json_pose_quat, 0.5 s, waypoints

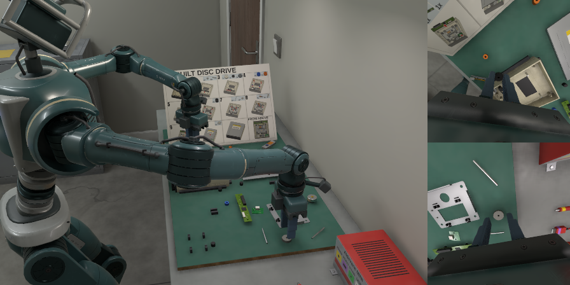R 505 -458 51, 0 0 -100, -30 -95 0, 35. L 480 41 87, 0 0 -100, 34 -94 0, 18. Base. Camera -63 -1109 762, 42 78 -47, 87 -49 -3
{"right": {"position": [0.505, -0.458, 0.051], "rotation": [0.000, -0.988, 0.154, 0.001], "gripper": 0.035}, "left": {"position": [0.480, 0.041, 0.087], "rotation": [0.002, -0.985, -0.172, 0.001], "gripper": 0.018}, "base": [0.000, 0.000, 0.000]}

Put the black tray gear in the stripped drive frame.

{"right": {"position": [0.505, -0.457, 0.051], "rotation": [0.000, -0.984, 0.178, 0.001]}, "left": {"position": [0.426, -0.004, 0.085], "rotation": [0.003, -1.000, 0.001, 0.002], "gripper": 0.012}}
